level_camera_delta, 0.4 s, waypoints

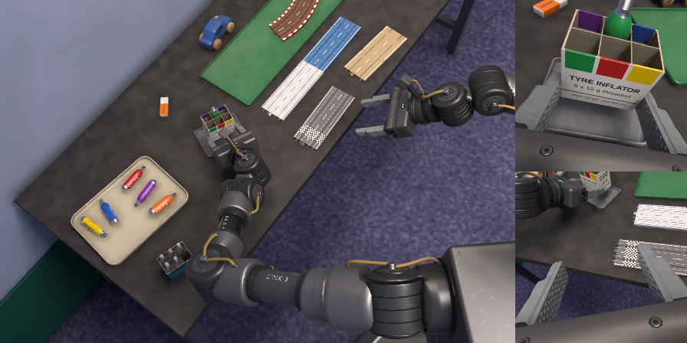R 185 1176 724, -82 54 21, 24 -2 97, 70. L -169 1345 790, -41 47 78, 88 0 47, 73. Camera 1393, -5 89 45, 100 6 0

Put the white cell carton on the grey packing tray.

R500500500 L500502499500500500496
